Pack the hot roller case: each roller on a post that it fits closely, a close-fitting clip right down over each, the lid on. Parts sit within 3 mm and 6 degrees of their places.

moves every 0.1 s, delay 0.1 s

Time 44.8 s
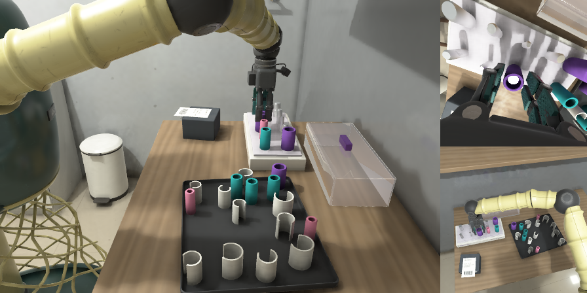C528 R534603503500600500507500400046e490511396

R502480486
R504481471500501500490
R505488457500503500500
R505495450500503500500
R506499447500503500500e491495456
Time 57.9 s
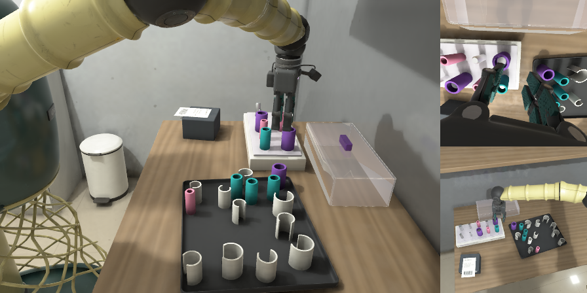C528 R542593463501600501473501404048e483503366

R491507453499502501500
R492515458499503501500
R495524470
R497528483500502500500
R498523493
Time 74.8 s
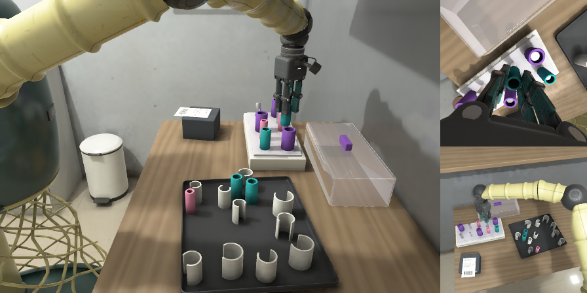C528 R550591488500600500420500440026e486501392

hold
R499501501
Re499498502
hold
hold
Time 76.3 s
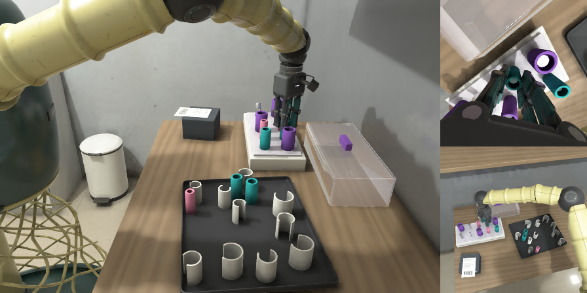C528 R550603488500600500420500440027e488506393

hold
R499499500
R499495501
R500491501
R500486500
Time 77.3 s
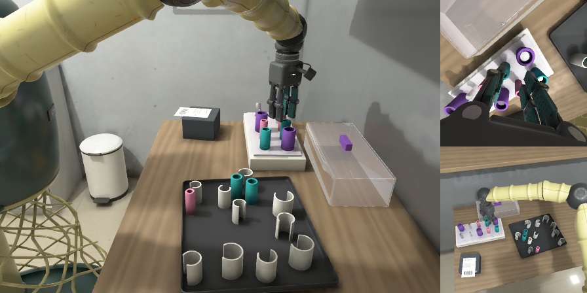C528 R546594483501600500419500441037e485499387

R465499461500509501500
R465500461500509501500
R465499461499509501500
R465499461499508501500
R465500461500509501500
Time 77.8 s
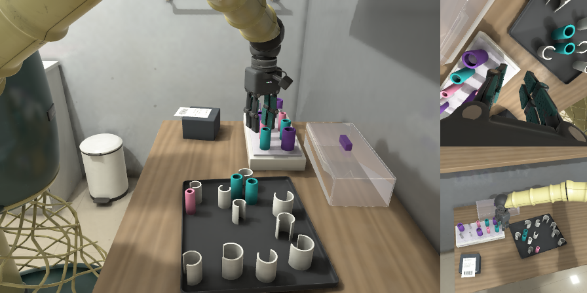C528 R526593461501600500410501456037e475489366

R465500461500509501500
R465499461499509501500
R465500461499509501500e473489464
R465500461499509501500
R465499461499509501500
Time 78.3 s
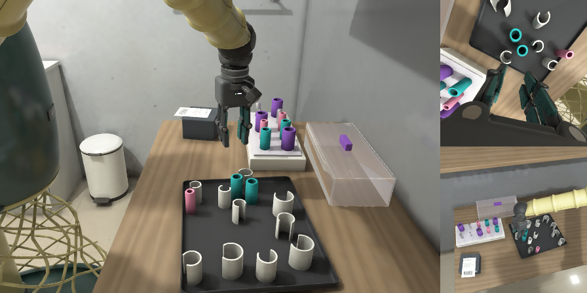C528 R507593440500600500404501472037e461483344

R465499461499508500500
R465501461500508500500
R467507462500509501500
R470514465499509501500
R478523475499508501500
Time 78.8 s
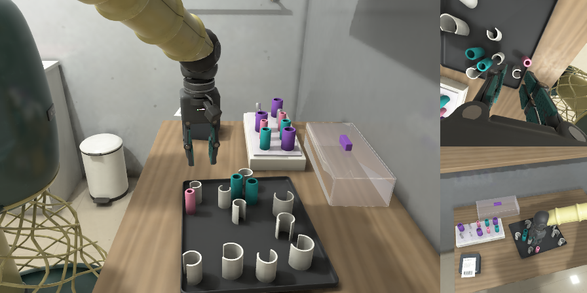C528 R488595419501600501401501488037e444483322

R486528485499506501500
R494524494499504501500
R498516498
R499507500
R499502500
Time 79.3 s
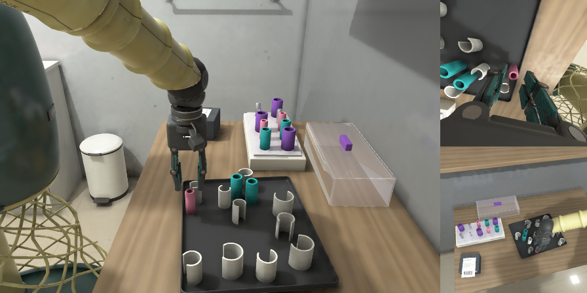C528 R483606413500600500400500496037e443487317

R500500500
hold
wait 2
R500511501
R500521502
R500522502
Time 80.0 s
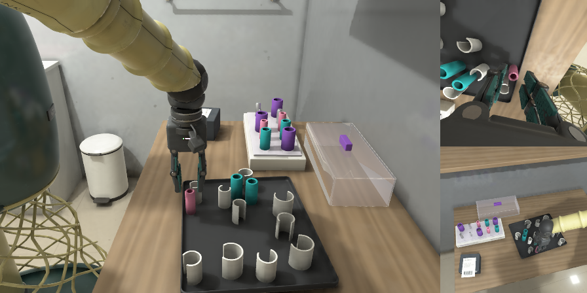C528 R483608413500600500400500496037e444488318

R500516501
R499508500
hold
hold
hold
hold
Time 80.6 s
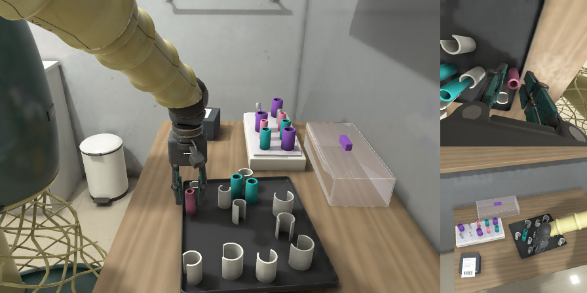C528 R483615413500600500400500496037e448490320

R500499501500500500473
hold
R500500500
R500500500
hold
hold
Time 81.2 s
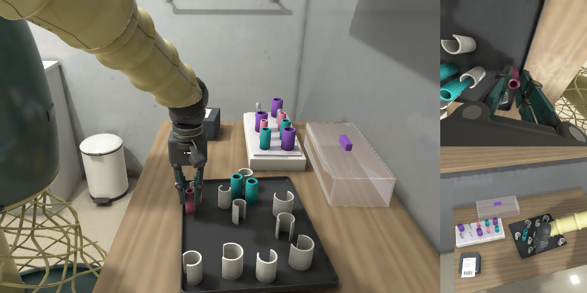C528 R483615413500600500400500496019e448490320

R500494500
R500483500
R500469501500498500500
R500457502500495500500
R502451507499492500500
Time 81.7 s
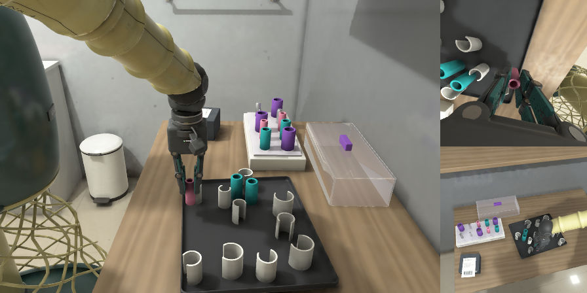C528 R483606413500600500400500494019e444488318

R506452514499490500500
R513461525500489500500
R518472537500489501500
R521484544500488501500
R523494548500488500500
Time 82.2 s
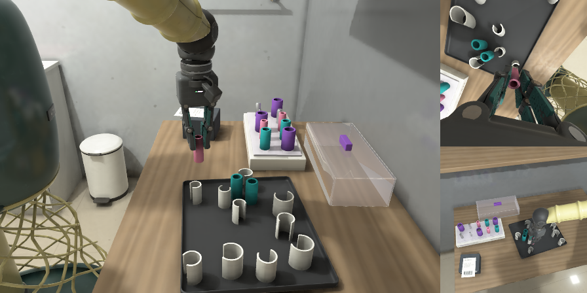C528 R489585426500600500403500474019e443480324

R523499548501489499500
R523501547501489499500
R523501548501488500500
R523501549501488500500
R523501548501488499500
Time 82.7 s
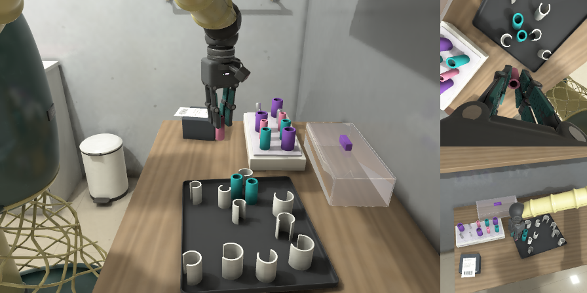C528 R500584449499600499410499456019e459478348

R523500548501488499500
R523500548501488499500e521507544
R523501548501489499500
R523501548500489499500
R523501548500488500500
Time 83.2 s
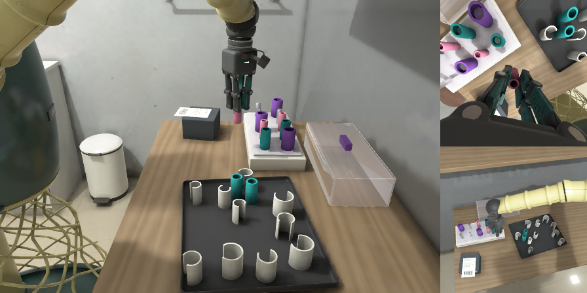C528 R513584475500600500422499437019e472482371

R523501548501488500500
R524501548501489499500
R523500548501489499500
R523501547500488499500e511517546
R521504544501489499500e509517543
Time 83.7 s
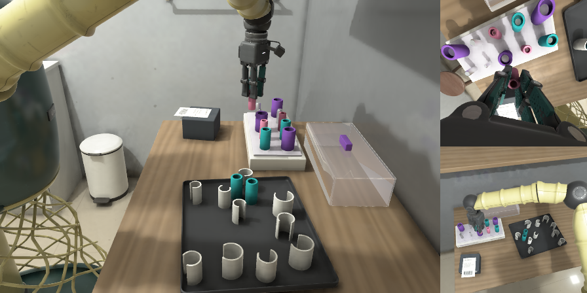C528 R526584504499600500439499421019e481492395

R518508538501491499500
R513510526501493499500
R508510514
R503508505
R501505501500500499500
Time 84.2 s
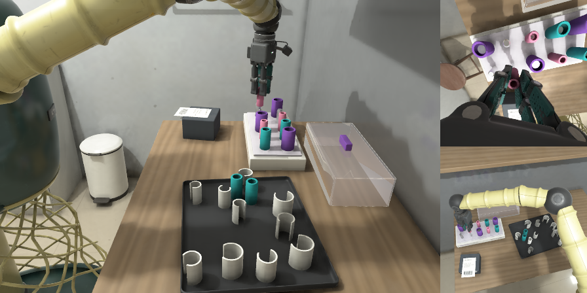C528 R534588518499600500450500414019e485501412

hold
R500501500
hold
hold
hold
hold
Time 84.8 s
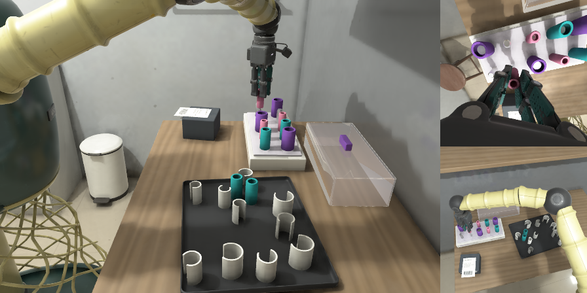C528 R534589518500600500450500414019e485501413

hold
R499501501
R499502501
R500504501
R500505500
R500505500
R500505500
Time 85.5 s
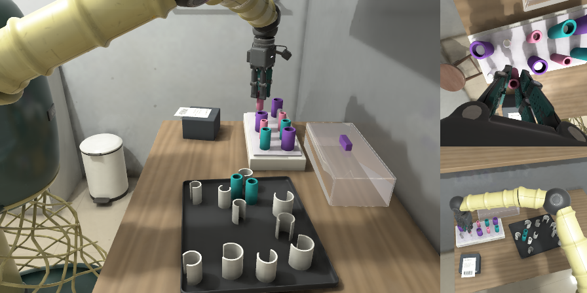C528 R534591519500600500450500414019e486502413

R499504500
hold
hold
R500506500
R500514500
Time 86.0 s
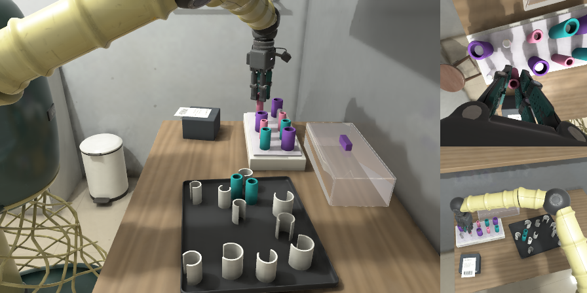C528 R534593519500600500450500414019e486503413

R500520500
R500521500
R499517500
R499511500
R499505500
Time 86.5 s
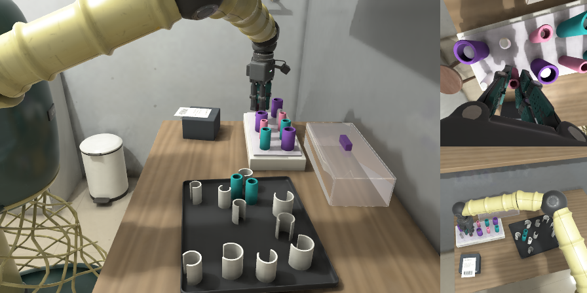C528 R534602519500600500450500414019e488507414

R499502500500500500514
R499501500500500500511
R500500500
hold
R500499500
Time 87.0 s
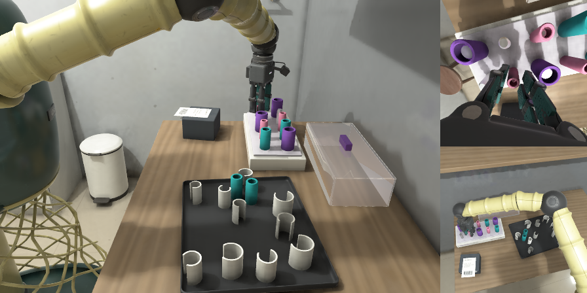C528 R534603519500600500450500414030e488508414

R500495500e498495501
R500491500
R499486500
R499483498
R498481487
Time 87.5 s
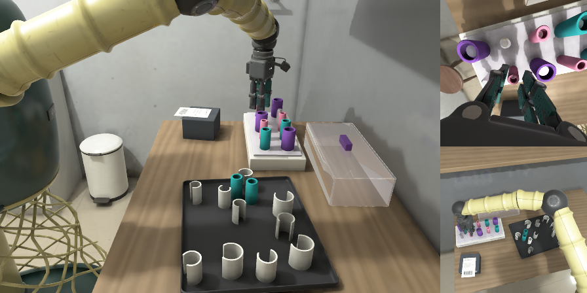C528 R534599518500600500450500414030e487506414

R496482473500500500509
R495488460500501500500
R493495453e495487457
R493499451500501501500e494489456
R493499451500501501500e492490455
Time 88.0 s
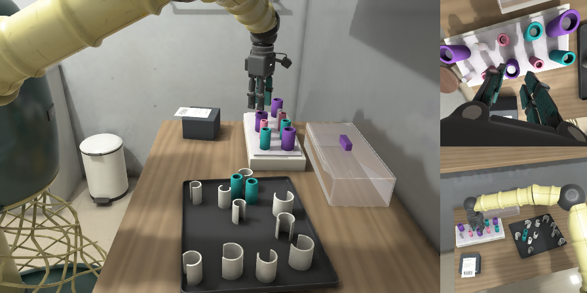C528 R531593503501600500449501414039e485499398

R492500450
R492500450499501501500
R493499450499502501500
R493499451
R492500450500501500500
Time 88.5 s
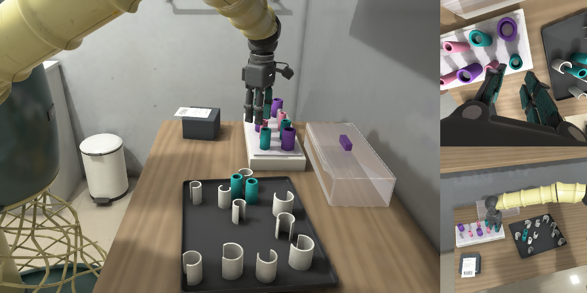C528 R527593473500600500447500415039e480495373

R492500450500501500500
R493499450499501500500
R493500451499502501500e481498460
R493499451
R493501451
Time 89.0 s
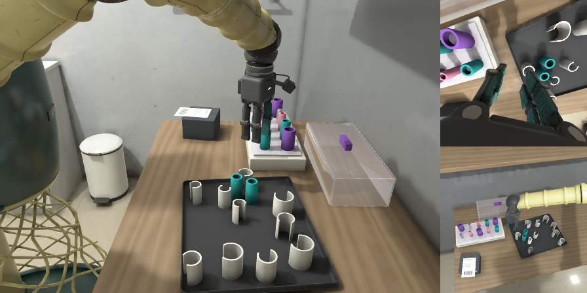C528 R523593446500600501445501417039e471494348

R493508453499501500500
R494516458
R496523471499501500500
R498526484
R499523493
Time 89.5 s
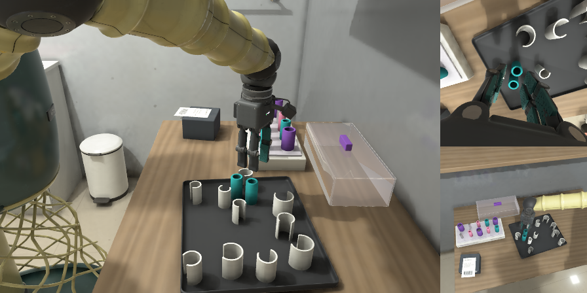C528 R520599425501600500444501417039e462499329

R499515498
R499507500500501500500
hold
hold
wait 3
R500500501
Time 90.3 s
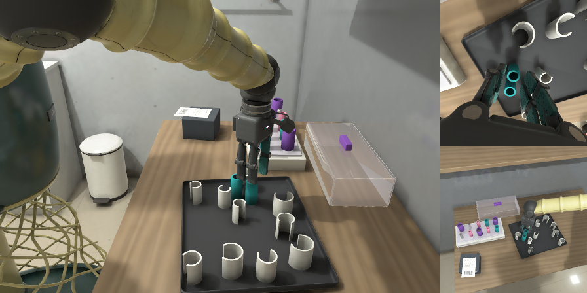C528 R520606423500600500443500418039e463502328

hold
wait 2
R499510501
R499519501
R500521500
R499516500
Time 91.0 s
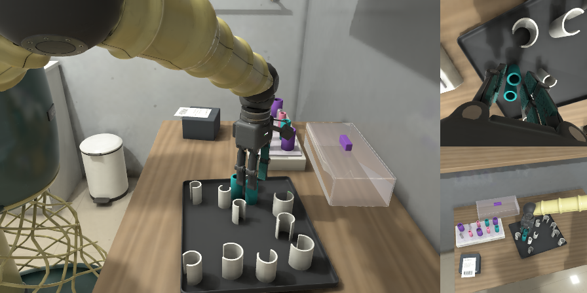C528 R520612424500600500443500418039e465503329

R499507501
hold
hold
R500500500
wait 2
R499500501500500500478
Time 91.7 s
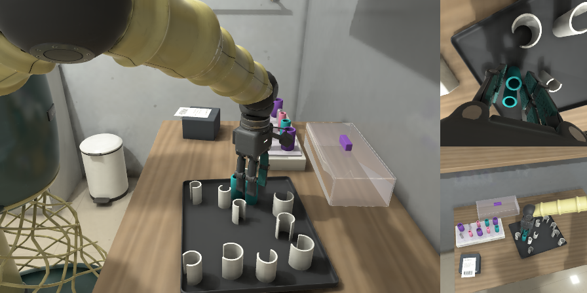C528 R519615424500600500443500418039e466505330

hold
hold
hold
R500493500
R500481500
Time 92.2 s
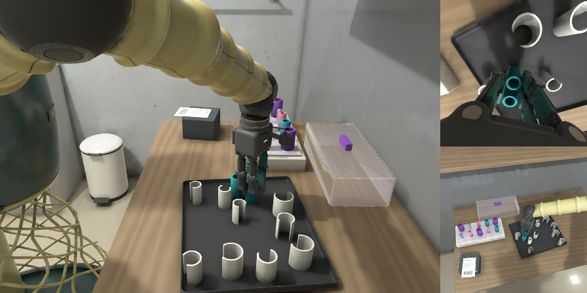C528 R519615424500600500443500418027e466505330

R500466501500499500500
R500454502
R503450508499498500500
R506452519499497501500
R510462532500497501500
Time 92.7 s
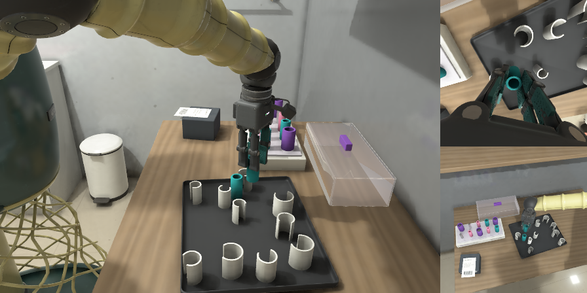C528 R520596425501600500444501417027e461498328

R514475543500498500500
R516487549500497500500
R516496552500497500500
R517500553500497499500
R517501552501497499500
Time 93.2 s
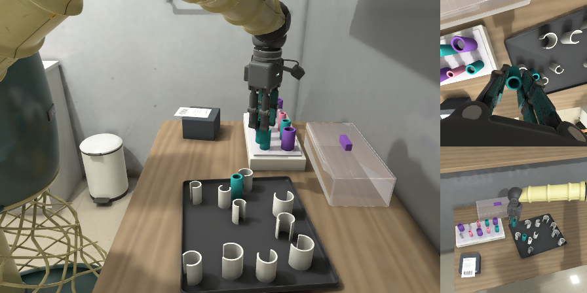C528 R527584447499600499449499414027e470492348

R517500553
R517501552501498499500
R517501552500497499500e516504551
R516501553500497499500e514506551
R516500553501497499500e512508550
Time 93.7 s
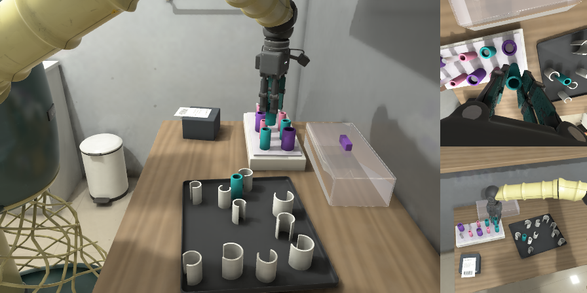C528 R536584473500600499453499412027e480494375

R517501552501497499500
R517501552501497500500
R517501552500497499500
R516503548500498499500
R514507542501498499500
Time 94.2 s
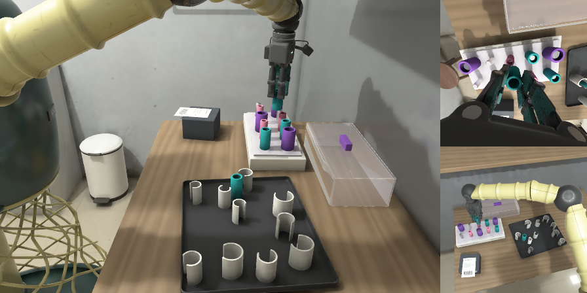C528 R546584504499600499458499409027e486501404

R511509531501498499500
R506511516
R502508506
R501505501
hold
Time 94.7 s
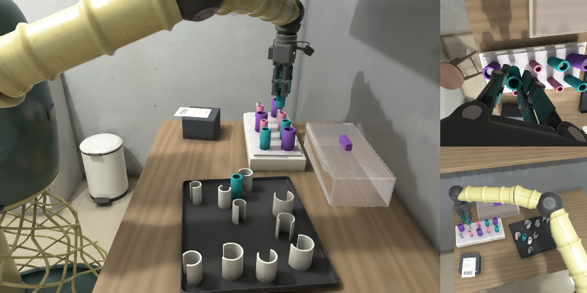C528 R550588518500600500460500408027e488509418

R500501500
hold
hold
hold
R500500500
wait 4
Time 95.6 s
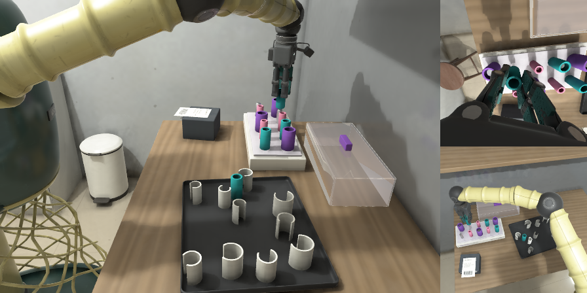C528 R550589518500600500460500408027e488509418

R499500500
R498501500
R499503500
R500505500
R500506500
R499506500
